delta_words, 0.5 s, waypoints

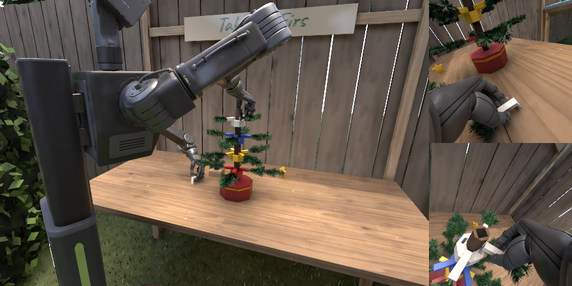R 121 167 934, 0 99 15, 94 -6 34, 7, tips 12 27 105, 20 46 106, 5 48 105, -8 37 47, -18 35 43. L -97 514 1100, -17 92 -36, -90 1 43, 12, tips 13 -26 105, 20 -50 106, 5 -52 106, -8 -34 55, -18 -33 50. Base. Camera 541, 0 29 96, 100 0 0

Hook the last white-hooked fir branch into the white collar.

R down 15 close 7t504516495i497489496m500495498r500500500l500500500 L right 0 close 12t501484496i499509498m499508498r500500498l501500498 B500501500
